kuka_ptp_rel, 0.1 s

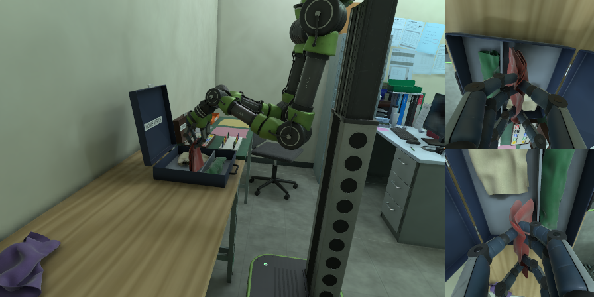R joints -26 2 108 -16 -65 -152, 529 -31 987, 13 10 -99, -99 0 -13, 0, tips 0 -12 145, 12 5 145, -12 4 147. L joints -23 1 110 -14 -65 -154, 530 53 987, 13 -10 -99, 99 2 13, 0, tips 0 5 143, 12 -11 142, -12 -5 148. Torso joints 744. Base. Camera 224 1187 1356, 15 -94 -31, -98 -17 5

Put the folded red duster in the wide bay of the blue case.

R: PTP_REL {A1 0.15, A2 0.05, A3 -0.81, A4 0.24, A5 0.21, A6 0.30}
L: PTP_REL {A1 0.10, A2 0.08, A3 -0.82, A4 0.26, A5 0.25, A6 0.06}
